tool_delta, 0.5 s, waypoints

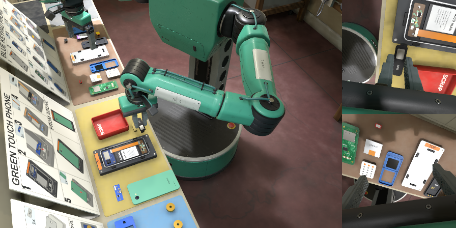R -331 734 1011, 0 100 0, -79 0 61, 110. L -95 817 676, 0 100 0, -93 0 -38, 18. Base. Camera 1680, 0 75 66, 100 -1 0

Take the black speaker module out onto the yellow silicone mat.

R500501500500500500500 L424480538499499499482 B500500500
